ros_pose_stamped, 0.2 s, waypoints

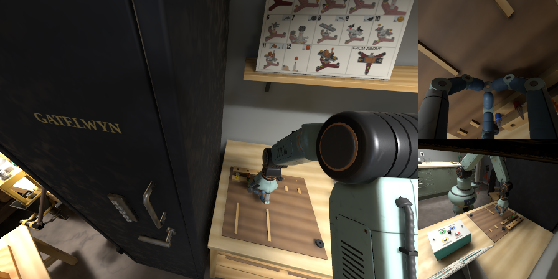R 479 70 897, 0 0 -100, 97 23 0, 15, tips 0 -16 133, 14 8 133, -13 8 133. Base. Camera 53 227 1567, 74 15 -65, 20 -98 0
pose: {position: {x: 0.4794, y: 0.0700, z: 0.8975}, orientation: {x: 0.620, y: 0.785, z: 0.001, w: 0.001}}
gripper: {position: 0.0155}
thumb: {thumb_x: 0.0000, thumb_y: -0.0162, thumb_z: 0.1325}
index: {index_x: 0.0137, index_y: 0.0078, index_z: 0.1326}
middle: {middle_x: -0.0133, middle_y: 0.0075, middle_z: 0.1326}
base: {forward: 0.0000, left: 0.0000, turn_left: 0.000}

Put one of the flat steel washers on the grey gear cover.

pose: {position: {x: 0.4764, y: -0.0009, z: 0.9250}, orientation: {x: 0.620, y: 0.785, z: 0.000, w: 0.001}}
gripper: {position: 0.0006}
thumb: {thumb_x: 0.0000, thumb_y: -0.0124, thumb_z: 0.1304}
index: {index_x: 0.0097, index_y: 0.0051, index_z: 0.1299}
middle: {middle_x: -0.0083, middle_y: 0.0046, middle_z: 0.1296}
base: {forward: -0.0007, left: 0.0004, turn_left: 0.001}
